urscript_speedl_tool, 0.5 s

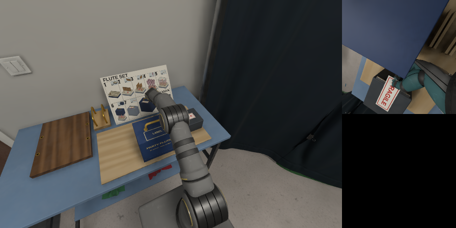R 46 605 557, 95 31 -2, -31 94 -14, 0, tips 13 34 104, 19 43 105, 4 42 105. Base. Camera 1512, 0 71 71, 100 0 0

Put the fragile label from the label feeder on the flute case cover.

speedl(in_tool([0.022, -0.128, -0.060, -0.03, 0.02, -0.02]), a=5)
rq_move(255)
set_thumb([0.000, 0.000, 0.000])
set_index([0.000, 0.000, 0.000])
set_middle([0.000, 0.000, 0.000])
set_base([0.000, 0.000, 0.000])
